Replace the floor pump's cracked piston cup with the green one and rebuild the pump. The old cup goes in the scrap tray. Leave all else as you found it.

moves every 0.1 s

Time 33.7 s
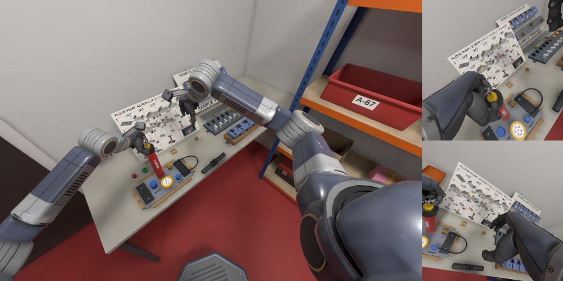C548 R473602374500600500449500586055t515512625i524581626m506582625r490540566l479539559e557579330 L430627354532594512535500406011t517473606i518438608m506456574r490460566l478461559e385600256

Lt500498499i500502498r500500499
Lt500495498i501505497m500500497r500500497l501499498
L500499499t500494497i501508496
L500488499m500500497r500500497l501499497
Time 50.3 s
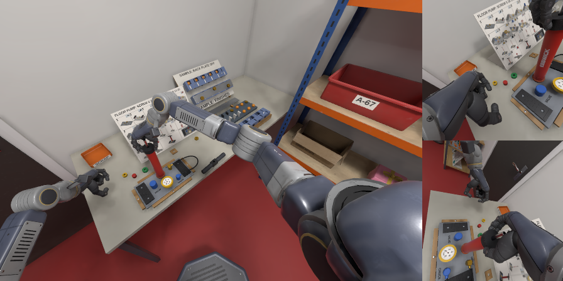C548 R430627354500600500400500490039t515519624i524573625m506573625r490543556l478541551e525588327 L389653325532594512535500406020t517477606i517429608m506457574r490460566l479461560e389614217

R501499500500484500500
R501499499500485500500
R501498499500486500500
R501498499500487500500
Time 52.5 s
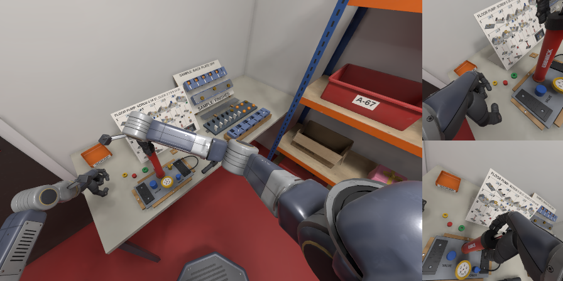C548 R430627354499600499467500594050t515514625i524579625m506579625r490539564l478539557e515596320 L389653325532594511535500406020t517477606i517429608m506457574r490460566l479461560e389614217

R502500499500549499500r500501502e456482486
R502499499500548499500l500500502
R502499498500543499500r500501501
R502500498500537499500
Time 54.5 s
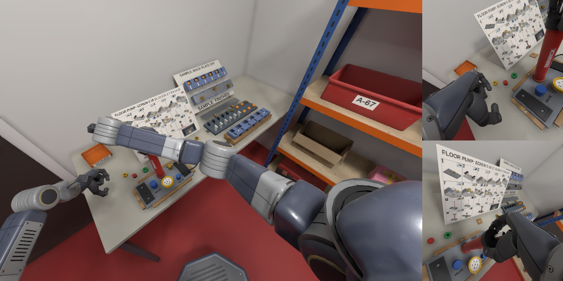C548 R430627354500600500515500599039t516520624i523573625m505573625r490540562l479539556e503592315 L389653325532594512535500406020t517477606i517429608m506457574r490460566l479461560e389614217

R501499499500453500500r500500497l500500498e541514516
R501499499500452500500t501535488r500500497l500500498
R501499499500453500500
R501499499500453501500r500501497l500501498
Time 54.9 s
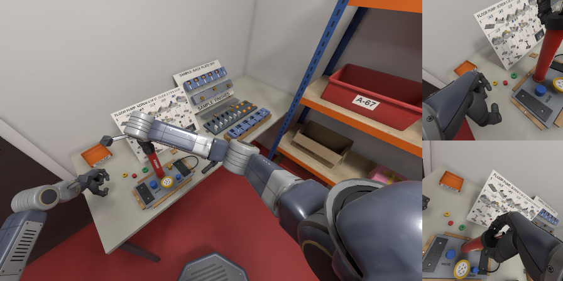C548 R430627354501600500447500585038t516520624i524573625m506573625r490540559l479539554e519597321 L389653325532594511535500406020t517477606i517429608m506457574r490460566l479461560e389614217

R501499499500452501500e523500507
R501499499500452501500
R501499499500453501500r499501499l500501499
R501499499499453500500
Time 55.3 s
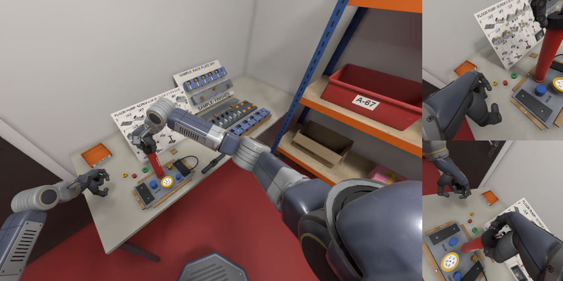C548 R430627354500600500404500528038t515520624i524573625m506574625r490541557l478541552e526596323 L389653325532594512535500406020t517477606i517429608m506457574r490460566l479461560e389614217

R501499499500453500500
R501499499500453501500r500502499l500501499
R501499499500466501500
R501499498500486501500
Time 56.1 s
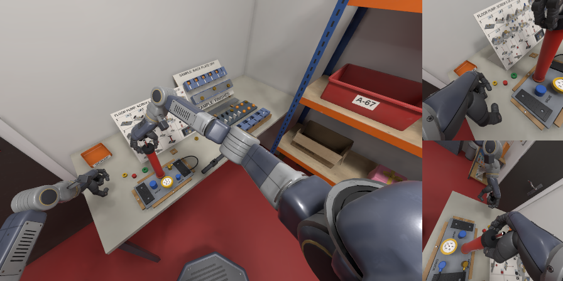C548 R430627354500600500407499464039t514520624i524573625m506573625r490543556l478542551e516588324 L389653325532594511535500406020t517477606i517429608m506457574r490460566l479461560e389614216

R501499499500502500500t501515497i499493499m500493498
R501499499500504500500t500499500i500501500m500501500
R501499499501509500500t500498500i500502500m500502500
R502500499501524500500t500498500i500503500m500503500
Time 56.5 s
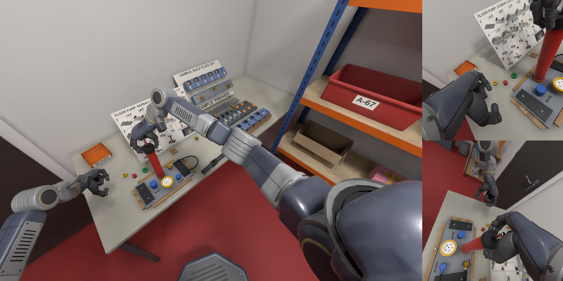C548 R430627354500600500403500475044t514516624i524575625m506575625r490543556l478542551e518589324 L389653325532594512535500406020t517477606i517429608m506457574r490460566l479461560e389614217

R502500500500539500500t501498500i500504500m500504500e526518500
R502499499500546501500t501496500i500505500m500505500r500499502l500499501
R501499499500546501500t501497500i500502500m500503500r500498506l501498505
R501499499499547500500t501499500i500501500m501500500r500499505l500498504
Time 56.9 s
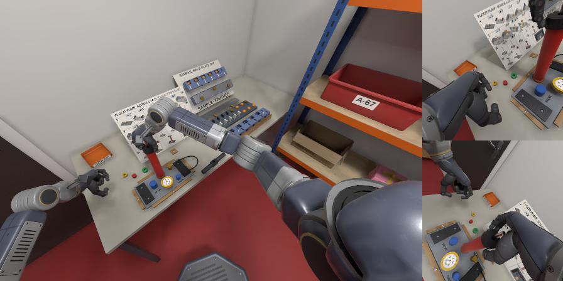C548 R430627354500600500409500541051t515513624i524579625m506580625r490541559l478540554e526596323 L389653325532594512535500406020t517477606i517429608m506457574r490460566l479461560e389614217

R501499499499548500500t500501500r500499503l501498504
R500499499500548500500r500498504l501499504
R500499500500548500500t500501500l501499504e472493495
R501499500500548500500l500500503
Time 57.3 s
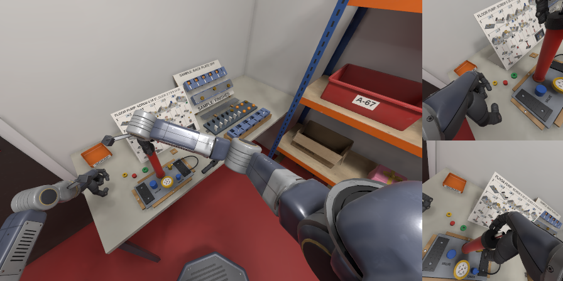C548 R430626354499600500459500591049t515514624i524579625m507578625r490539564l479539558e519596321 L389653325532594511535500406020t517477606i517429608m506457574r490460566l479461560e389614217

R502500500500548499500r500500502
R502500499500548499500
R502499499500548499500r500501501e455479482
R502499498500544499500r500501501
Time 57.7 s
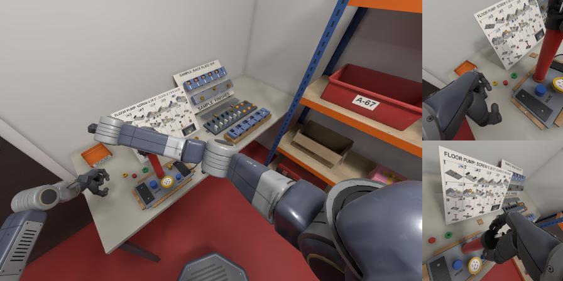C548 R430626354499600500529500596049t515514624i524579625m507578625r490540566l478539559e502590315 L389653325532594511535500406020t517477606i517429608m506457574r490460566l479461560e389614217

R502499499500539499500
R502499498499531500500
R502499498500517500500
hold
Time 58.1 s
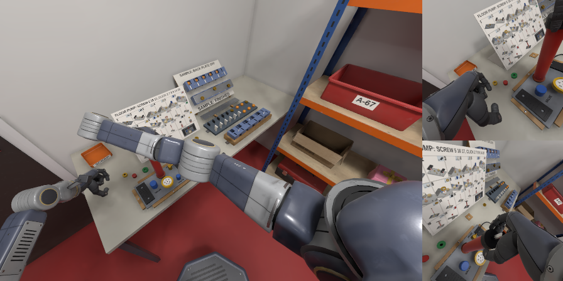C548 R430626354500600500562500579049t515514624i524579625m507578625r490540566l478539559e489582307 L389653325532594512535500406020t517477606i517429608m506457574r490460566l479461560e389614217

hold
hold
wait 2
R502500499
hold
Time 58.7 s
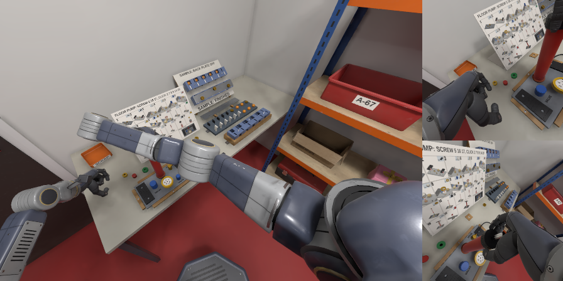C548 R430627354500600500561500579049t515514624i524579625m507578625r490540566l478539559e488582307 L389653325532594512535500406020t517477606i517429608m506457574r490460566l479461560e389614217

hold
hold
Rt500505500i500495500m500495500
R502499499499500500500
R502499499499499500500t500505500i500495500m500495500
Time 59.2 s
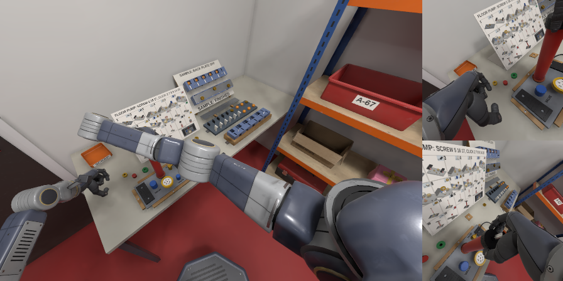C548 R430627354500600500561500579044t515517624i524575625m507575625r490540566l478539559e488581307 L389653325532594512535500406020t517477606i517429608m506457574r490460566l479461560e389614217

R502499499500498500500t500499500i500495500m499500500
R502499500500495500500t500506499i499497500m499496499
R502499499500490500500t501521496i499491498m499490497r500500497l501500498
R501499499500478500500t502534491i498486497m500485495
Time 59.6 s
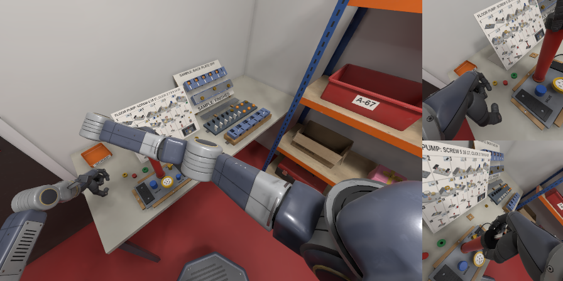C548 R430627354500600499554501584041t516517624i523574625m506574625r490540566l479539559e491584309 L389653325532594512535500406020t517477606i517429608m506457574r490460566l479461560e389614217

R501499499500465500500t502536489i499483496m500484494r500500497l501501497e535520521
R502499499500458501500t502536488i498482495m500482494r500500497
R502499500500455501500r500500497l501500498
R502499500500453500500i498482495r500500497l500500498
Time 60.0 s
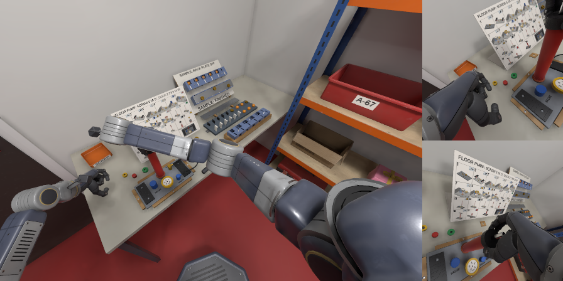C548 R430627354500600500498500600039t515519624i524573625m506573625r490540562l479540556e508593318 L389653325532594512535500406020t517477606i517429608m506457574r490460566l479461560e389614217

R502499499500453500500r500500497l500500498e539511513
R502499499500453501500
R501499499499452501500r500501497l500501498
R501499499499452500500
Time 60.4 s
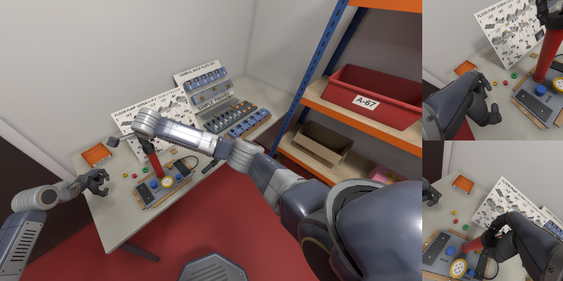C548 R430627354501600500432501574039t515520624i524573625m506574625r490540559l479540554e523597322 L389653325532594512535500406020t517477606i517429608m506457574r490460566l479461560e389614217

R502499499500453501500e514495507
R502499499500453501500r499501499l500501498
R502499499499453501500
R502499499499453501500
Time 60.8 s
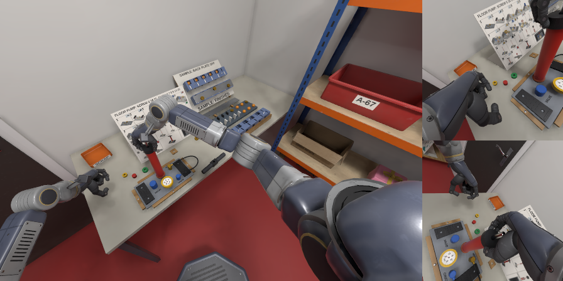C548 R430626354501600500401501511039t515520624i524573625m506574625r490542557l478541551e525594324 L389653325532594512535500406020t517477606i517429608m506457574r490460566l479461560e389614217

R502499499499453500500r500501499
R501498499499466501500
R501498498499486501500
hold
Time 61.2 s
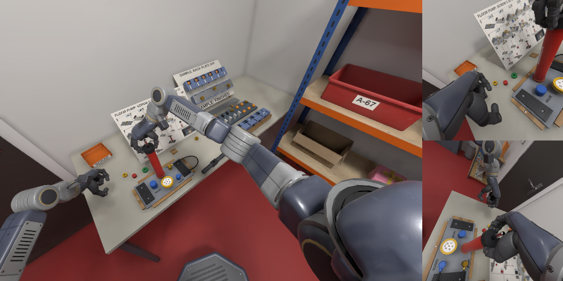C548 R430626354500600500407500464039t515520624i524573625m506574625r490542556l478542551e517587324 L389653325532594512535500406020t517477606i517429608m506457574r490460566l479461560e389614217

hold
Rt503532490i498483496m499483494
R502498499500501500500t501515497i499492499m500492498
R502498499500504500500t500499500i500501500m500501500
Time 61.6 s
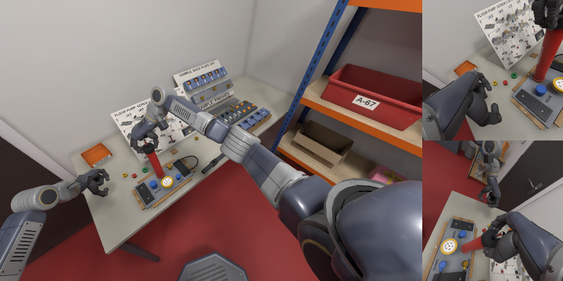C548 R430626354500600500406500465040t514519624i524574625m506574625r490542556l478542551e517587324 L389653325532594511535500406020t517477606i517429608m506457574r490460566l479461560e389614216

R502499499500509500500t500498500i500502500m500502500
R502499499500524500500t501498500i500503500m500503500
R502499500500539500500t501497500i500504500m500503500
R502499499500545500500t501495500i500505500m500504500r500498502l500499501e521514499
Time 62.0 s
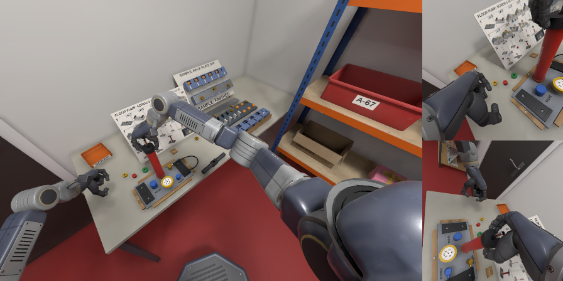C548 R430626354500600500400500499046t515516624i524577625m506577626r490542556l478542551e524593324 L389653325532594512535500406020t517477606i517429608m506457574r490460566l479461560e389614217

R501500499500546500500t500497500m500502500r500498506l501498505
R500500499500547500500t500499500i499500500l500499504
R500499499500548500500t500501500m500499500l500499503
R500499499500548500500r500500502l500500502
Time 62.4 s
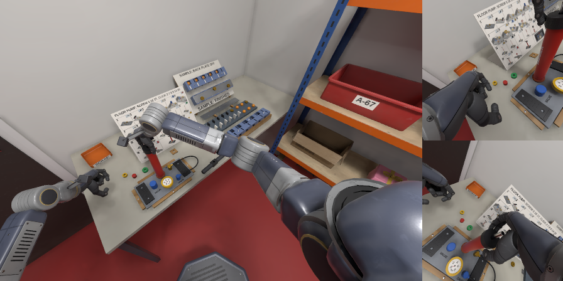C548 R430626354500600499429500571050t515514624i523579625m506579626r490540562l478540555e525596323 L389653325532594511535500406020t517477606i517429608m506457574r490460566l479461560e389614217

R501500499500548500500t500501500r500500502e472494495
R502500499500548499500r500500502
R502499500500548499500r500500502l500500502
R501499500500548499500r500500502
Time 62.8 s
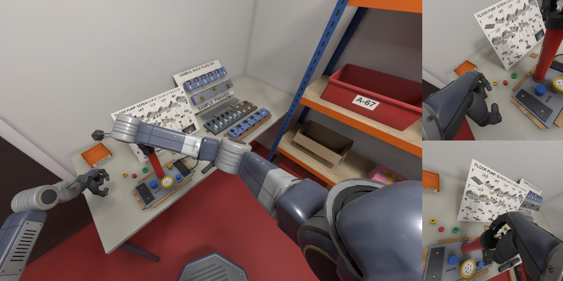C548 R430626354499600500494500600049t515514624i523578625m506579626r490540564l478540557e511593319 L389653325532594511535500406020t517477606i517429608m506457574r490460566l479461560e389614217

R501500499500548499500r500500502e453478482
R502499498500543499500l501500501
R502499498500538499500l501500501
R502499498500532500500
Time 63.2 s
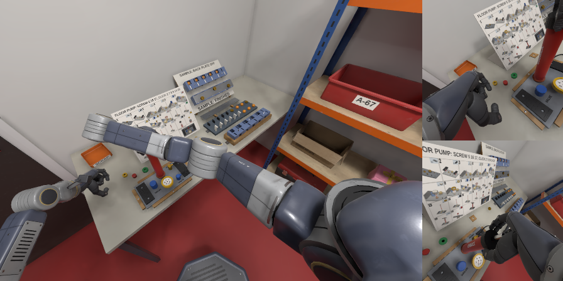C548 R430626354500600500553500585049t515514624i523578625m506579626r490540566l479540559e493584311 L389653325532594511535500406020t517477606i517429608m506457574r490460566l479461560e389614217

R503499498500518500500l500499501
hold
hold
R502500499500500500500t500501500i500499500m500499500
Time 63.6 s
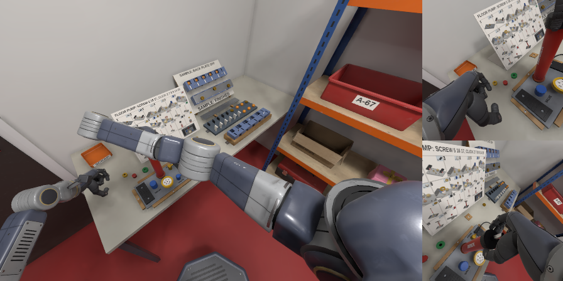C548 R430626354500600500562500579049t515514624i523578625m506579626r490540566l478539560e488581308 L389653325532594511535500406020t517477606i517429608m506457574r490460566l479461560e389614217

R501500499t500505500i500495500m500495500
R500499499500499500500
Rt500505500i500495500m500495500
R502499499500498500500t500499500i501500500
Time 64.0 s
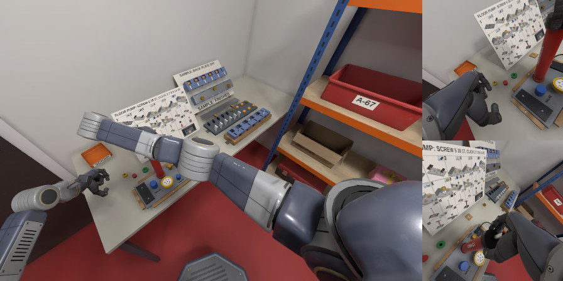C548 R430626354500600500561500579043t515517624i523575626m506575626r490540566l478539560e488581307 L389653325532594512535500406020t517477606i517429608m506457574r490460566l479461560e389614217

R502499499500495500500t501512498i500494499m500494498r500500499l500501499
R502499499500490500500t502526494i499487497m500488496r500500497l501500497
R502499499500477500500t503536489i498482496m500483494l501501497
R501499500500465500500i498483496r500500497
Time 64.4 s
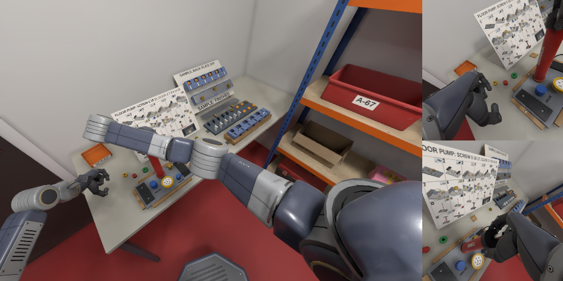C548 R430626354501600500538500592039t515519624i524573625m506573625r490540563l479539557e494585311 L389653325532594512535500406020t517477606i517429608m506457574r490460566l479461560e389614217

R502499500500458501500t503535488i498481495m499482493r500500497l501501498e541519523
R502499500500455501500l500500498
R501499499500453500500r500500497l500500498
R501499499500453500500m500483494r500500497l500500498
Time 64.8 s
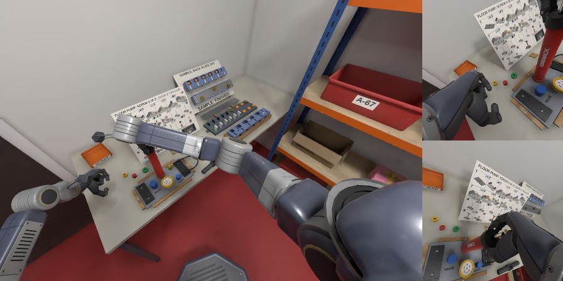C548 R430626354501600500471500596038t516520624i524573625m505573625r490540560l479540554e512593320 L389653325532594511535500406020t517477606i517429608m506457574r490460566l479461560e389614217

R501499499499453500500e535508510
R501499499499453501500r500501497l500501498
R501499499499452501500
R501499499499452501500
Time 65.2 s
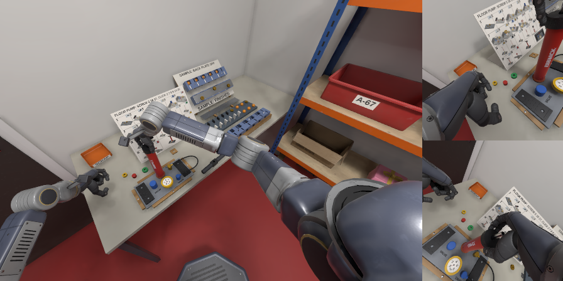C548 R430626354501600500415501553038t516520624i525573625m505573625r490541557l478541552e525596323 L389653325532594511535500406020t517477606i517429608m506457574r490460566l479461560e389614217

R501499499500454501500t502535488i497481495r500501499l500501499
R502499499500455501500
R502499499499454500500
R502499499499453500500r499501499
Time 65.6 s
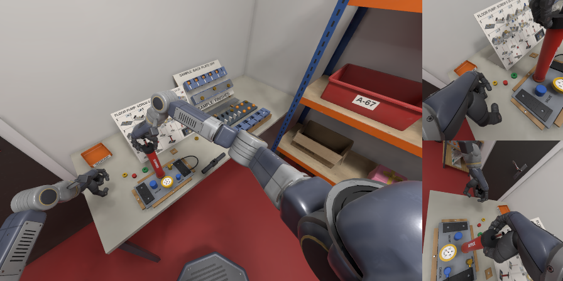C548 R430626354501600500401501486038t515520624i524573625m505573625r490542557l478542551e523592324 L389653325532594512535500406020t517477606i517429608m506457574r490460566l479461560e389614217

R501498498500465501500
R501498498500484501500
hold
hold
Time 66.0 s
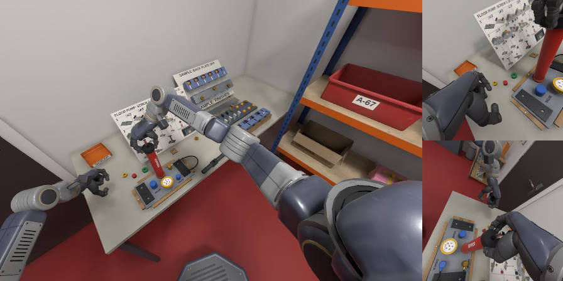C548 R430626354500600499407500464038t515520624i524573625m505573625r490542556l478542551e516587324 L389653325532594511535500406020t517477606i517429608m506457574r490460566l479461560e389614216

Rt502533489i498482495r500501500
Rt500517497i499491499m501492498
R502499499500501500500t501500500i500501500m500500501r500499500
R502499499500504500500t500499500i500502500m500502500r500499500
R502499499500509500500t500498500i500503500m499503500e509503502
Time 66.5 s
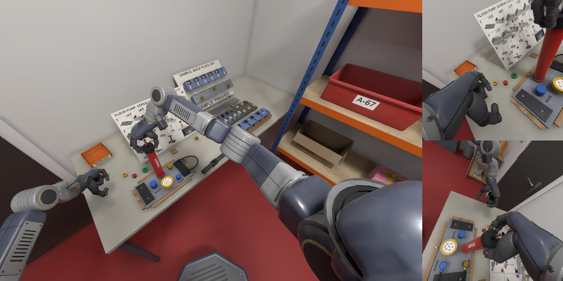C548 R430626354500600499405500468043t514517624i524575625m505575626r490542556l478542551e517587324 L389653325532594512535500406020t517477606i517429608m506457574r490460566l479461560e389614217

R502500499501523500500t501497500i500504500m500504499
R502500499501537500500t501495500i500505500m500505500r500499502l500499501
R502499499500544500500t501497500i500503500m501502500r500499504l501497503
R501499499500546500500t500499500i500501500l501498505
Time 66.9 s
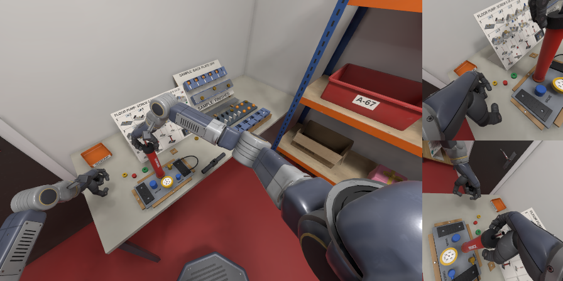C548 R430626354501600500401501514051t515513624i524579625m505579625r490541558l478540553e526593325 L389653325532594512535500406020t517477606i517429608m506457574r490460566l479461560e389614217

R500499499500547500500t500501500r500499506l500500504
R500500499500547500500l500500503
R501500500500548500500t500501500r500500504e482497496
R501499500500548500500r500500502l500500502
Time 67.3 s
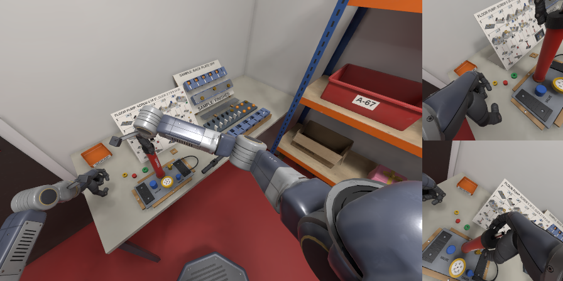C548 R430626354500600499442501581050t515514624i524579625m506578625r490540564l478539557e523595323 L389653325532594512535500406020t517477606i517429608m506457574r490460566l479461560e389614217

R501499500501548500500r500500502
R501500499500548499500l501500502e460488489
R502499499500548499500l501500501
R502499500500548499500
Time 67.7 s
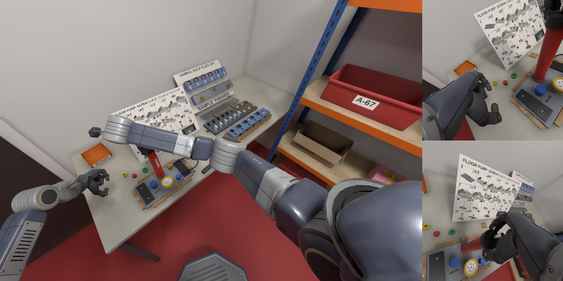C548 R430626354499600500501500600050t515514624i524579625m506578625r490540566l479539559e507591319 L389653325532594511535500406020t517477606i517429608m506457574r490460566l479461560e389614217

R502500499500544499500l500500501
R502499498500538499500
R502499498500533499500
R502499498500520500500
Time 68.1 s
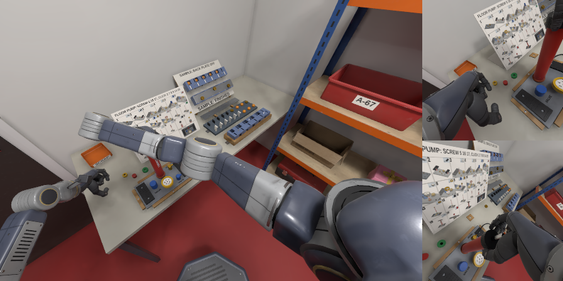C548 R430626355500600500557500582050t515514624i524579625m506578625r490540566l479539560e490582309 L389653325532594511535500406020t517477606i517429608m506457574r490460566l479461560e389614217

hold
R503500499
hold
Rt500504500i500496500m500496500
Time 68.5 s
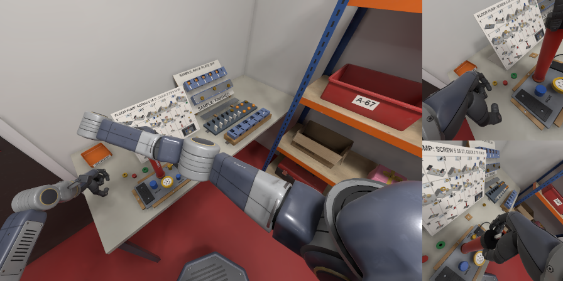C548 R430626354500600500561500579050t515514624i524579625m506578625r490540566l479539560e488581307 L389653325532594511535500406020t517477606i517429608m506457574r490460566l479461560e389614217

Rt500505500i500495500m500495500
R502499499i500495500m500495500
R503499499500499499500t499499500i500495500m500495500
R503499499500498500500i500495500m501500500
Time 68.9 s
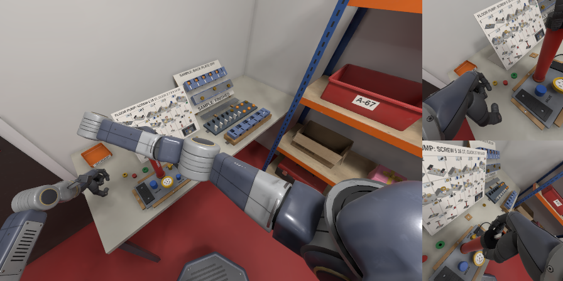C548 R430626354501600500560500580043t516516625i524574626m506574626r490540566l479539560e488581308 L389653325532594512535500406020t517477606i517429608m506457574r490460566l479461560e389614217

R502499499500495500500t500506499i499497499m500497499
R501499499500490500500t501522496i499492498m500492497r500501498l500500498
R501499499500478500500t502534491i498486497m499485495r500500497l501500497e524513516
R502499499500465500500t502536489i498483496m499483494
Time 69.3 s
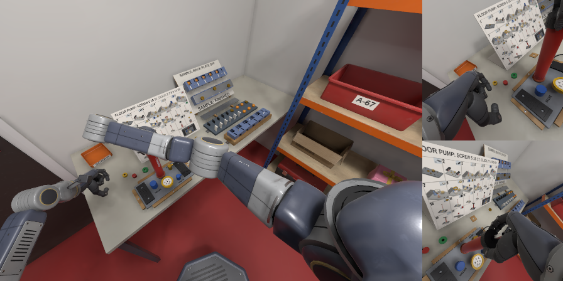C548 R430626354501600500538500592040t516519624i524573625m506573625r490540564l479539558e494585312 L389653325532594512535500406020t517477606i517429608m506457574r490460566l479461560e389614217

R502499500499458500500t503536489i498482496m500482494r500500497l501501497
R502499500499455501500t502535489i498481495r500500497e543517520
R502499499499453501500m500482494l500500498
R502499499500452500500t502536488r500500497l500500498
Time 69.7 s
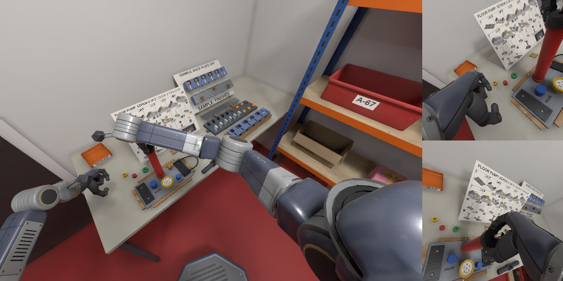C548 R430626354501600500471501596039t516519624i524573625m506573625r490540561l479540555e512592320 L389653325532594511535500406020t517477606i517429608m506457574r490460566l479461560e389614217

R502500498500452500500e536508510
R502500498499453500500r500501497l500501498
R502500499499453501500
R502500499499452501500r500501498l500501498
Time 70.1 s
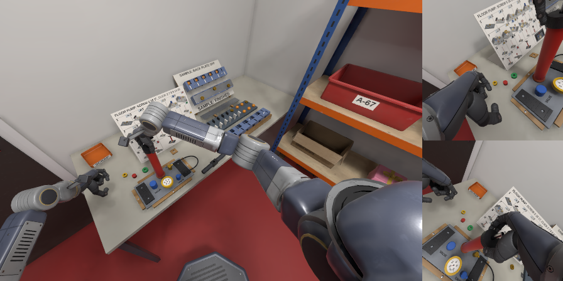C548 R430626354501600500415501553039t516519624i523573625m506573625r490541558l478541553e525595324 L389653325532594512535500406020t517477606i517429608m506457574r490460566l479461560e389614217

R503500499499453500500
R503500499499454500500
R502500499499454500500t501535489r499501499l500501499
R503500499499453500500
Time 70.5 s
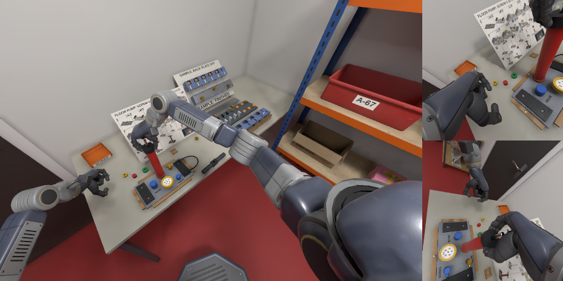C548 R430626354501600500401501486039t516519624i523573625m506573625r490542556l478542551e523591325 L389653325532594512535500406020t517477606i517429608m506457574r490460566l479461560e389614217

R503500498499465501500
R502500499499484501500r500502499
hold
hold
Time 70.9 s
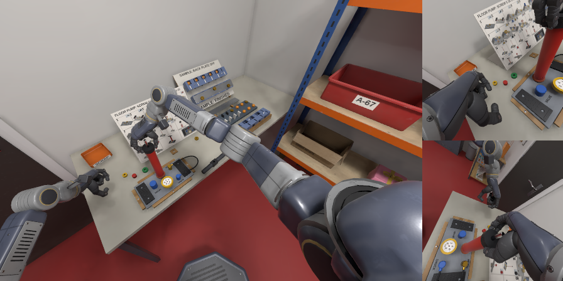C548 R430626354500600500407500463039t515519624i523573625m506573625r490543556l478542551e516587325 L389653325532594512535500406020t517477606i517429608m506457574r490460566l479461560e389614217

Rt503533490i499482496m500482494
Rt501517497i499491499m500491498
R502500499500502499500t500499500i499500500m499500500
R503500499500504499500t500499500i499502500m500502500
